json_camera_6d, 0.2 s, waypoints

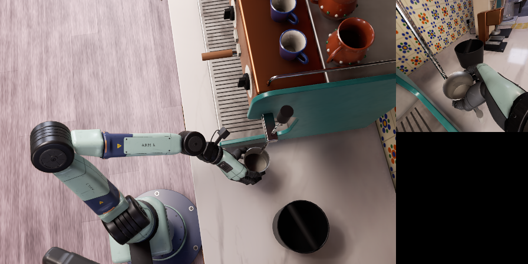R 180 93 1207, 70 -15 70, 44 86 -26, 69, tips 14 10 125, 20 94 126, 4 94 125, -13 90 122, -28 92 108. Camera 1296, -2 -28 -96
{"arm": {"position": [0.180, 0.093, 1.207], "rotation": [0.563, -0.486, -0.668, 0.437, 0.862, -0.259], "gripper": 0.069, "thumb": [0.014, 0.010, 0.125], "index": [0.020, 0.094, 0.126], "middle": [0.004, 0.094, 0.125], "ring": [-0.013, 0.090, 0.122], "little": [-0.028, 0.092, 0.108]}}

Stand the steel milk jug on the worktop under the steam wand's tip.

{"arm": {"position": [0.192, 0.086, 1.213], "rotation": [0.561, -0.492, -0.666, 0.448, 0.857, -0.256], "gripper": 0.054, "thumb": [0.018, 0.044, 0.119], "index": [0.021, 0.081, 0.128], "middle": [0.005, 0.079, 0.124], "ring": [-0.013, 0.088, 0.122], "little": [-0.028, 0.092, 0.108]}}
